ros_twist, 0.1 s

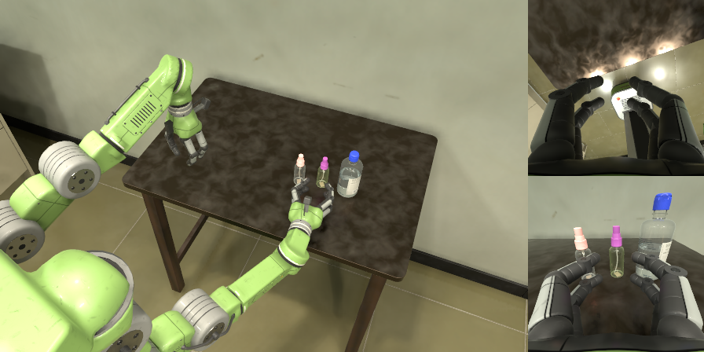R 756 -347 67, 100 5 -5, 5 -100 1, 43, tips 18 -29 146, 18 30 146, -18 30 146, -18 -29 146. L 623 -17 210, 0 0 -100, -37 -93 0, 35, tips 18 25 147, 18 -26 147, -18 -26 147, -18 26 147. Camera -89 -538 1074, 61 26 -74, 39 -92 0

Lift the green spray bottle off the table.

right_twist: {linear: {x: 0.001, y: 0.005, z: -0.027}, angular: {x: 0.00, y: 0.00, z: 0.00}}
right_gripper: {position: 0.043}
right_thumb: {thumb_x: 0.000, thumb_y: 0.000, thumb_z: 0.000}
right_index: {index_x: 0.000, index_y: 0.000, index_z: 0.000}
right_middle: {middle_x: 0.000, middle_y: 0.000, middle_z: 0.000}
right_ring: {ring_x: 0.000, ring_y: 0.000, ring_z: 0.000}
left_twist: {linear: {x: -0.001, y: 0.004, z: -0.029}, angular: {x: 0.00, y: 0.00, z: 0.00}}
left_gripper: {position: 0.035}
left_thumb: {thumb_x: 0.000, thumb_y: 0.000, thumb_z: 0.000}
left_index: {index_x: 0.000, index_y: 0.000, index_z: 0.000}
left_middle: {middle_x: 0.000, middle_y: 0.000, middle_z: 0.000}
left_ring: {ring_x: 0.000, ring_y: 0.000, ring_z: 0.000}
